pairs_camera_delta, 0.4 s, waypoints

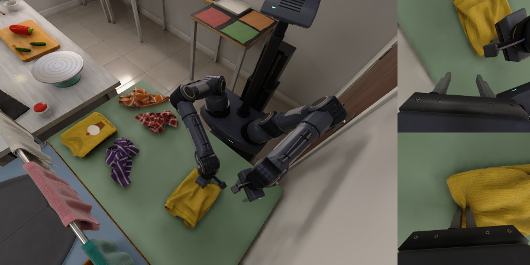R 36 248 939, -3 56 83, -66 62 -44, 8. L 179 245 785, -15 54 83, -32 -82 47, 60. Base. Camera 1747, 7 -51 -86

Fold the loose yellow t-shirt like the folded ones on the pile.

R: position x=-4 y=+5 z=+1 rotation rx=+0.4 ry=+0.2 rz=-0.4 grip=-5 | L: position x=+0 y=+0 z=-1 | base forward=+0 left=+0 turn_left=+0.0
